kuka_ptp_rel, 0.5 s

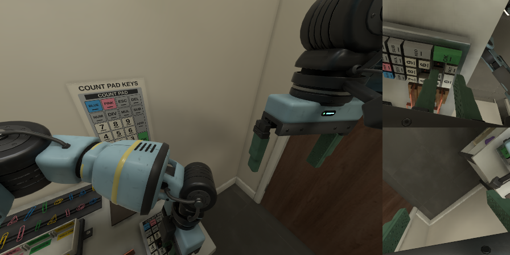R joints 143 45 -71 116 -60 112 -100, 385 -197 305, 0 0 -100, 0 100 0, 110. L joints 131 7 -105 107 -73 92 31, 359 35 54, -16 34 -93, -91 -42 0, 23. Torso joints 348. Base. Camera 224 -8 475, 87 -8 -49, -9 -100 0

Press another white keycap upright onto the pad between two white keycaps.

R: PTP_REL {A1 -0.06, A2 0.01, A3 -0.02, A4 0.03, A5 -0.04, A6 -0.04, A7 -0.01}
L: PTP_REL {A1 1.41, A2 4.90, A3 -1.26, A4 -5.56, A5 -11.70, A6 3.25, A7 -38.58}
